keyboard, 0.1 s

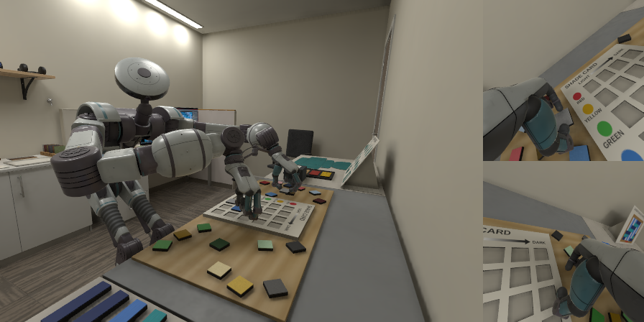R 24 319 714, -4 100 4, 41 5 -91, 26, tips 24 26 133, 25 91 135, 8 54 93. L 202 318 978, 0 100 -1, -82 1 58, 19, tips 25 -30 134, 26 -84 136, 9 -56 79. Base. Camera 368, 1 19 98, 100 -3 0

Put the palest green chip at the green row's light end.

R> d10 s22 e4 L> a22 s3 x15
